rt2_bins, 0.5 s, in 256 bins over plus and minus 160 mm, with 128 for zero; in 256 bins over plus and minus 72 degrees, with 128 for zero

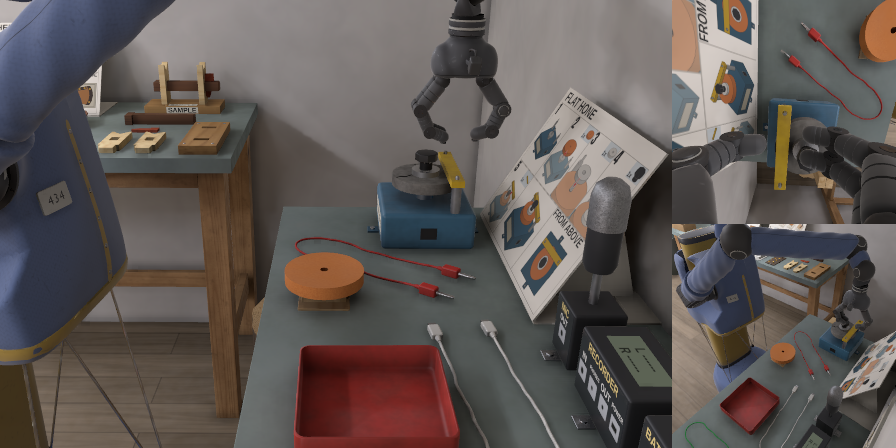R 808 165 200, 0 0 -100, -99 -14 0, 39, tips 0 -32 158, 15 30 160, -15 30 160. Base. Camera 773 -1031 538, -14 91 -39, 99 15 0

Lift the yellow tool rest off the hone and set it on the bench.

0 129 129 74 128 128 128 189 128 128 128 128 128 128 128 128 128 128 128 128
